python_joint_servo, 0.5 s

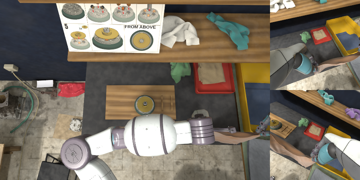R joints 136 59 -99 120 93 -75 54, 610 -174 327, -33 8 -94, 93 19 -31, 0, tips 21 51 153, 34 63 155, 6 64 154. L joints 112 53 -70 127 89 -87 96, 563 80 329, -36 -43 -83, -87 -17 46, 0, tips 20 -50 154, 30 -64 155, 6 -61 155. Torso joints 451. Base. Camera 458 383 1209, 25 5 -97, 19 -98 0
right.servo_j([2.376, 1.026, -1.723, 2.097, 1.620, -1.306, 0.950])
right.gripper.move(0.000)
right.move_thumb(0.021, 0.051, 0.153)
right.move_index(0.034, 0.063, 0.155)
right.move_middle(0.006, 0.064, 0.154)
left.servo_j([1.954, 0.927, -1.223, 2.212, 1.546, -1.527, 1.670])
left.gripper.move(0.000)
left.move_thumb(0.020, -0.050, 0.154)
left.move_index(0.030, -0.064, 0.155)
left.move_middle(0.006, -0.061, 0.155)
torso.move(0.451)
base.move(0.000, 0.000, 0.000)

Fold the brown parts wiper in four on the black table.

right.servo_j([2.402, 1.083, -1.736, 2.187, 1.762, -1.421, 0.974])
right.move_thumb(0.024, 0.073, 0.145)
right.move_index(0.029, 0.046, 0.148)
right.move_middle(0.006, 0.058, 0.151)
left.servo_j([1.919, 0.930, -1.213, 2.251, 1.799, -1.546, 1.763])
left.move_thumb(0.024, -0.073, 0.145)
left.move_index(0.029, -0.047, 0.148)
left.move_middle(0.007, -0.055, 0.151)
torso.move(0.453)
